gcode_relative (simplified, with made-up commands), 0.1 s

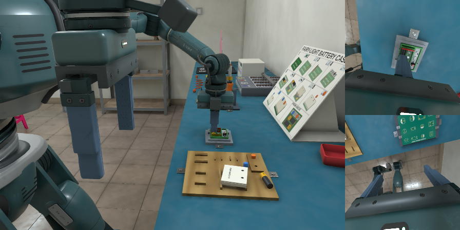R 329 -253 1046, 0 0 -100, 0 -100 0, 110. L 471 302 839, -1 2 -100, 100 -1 -1, 0. Base. Camera 432 -526 1172, -11 94 -33, 99 11 -2

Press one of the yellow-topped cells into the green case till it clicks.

G4 P0
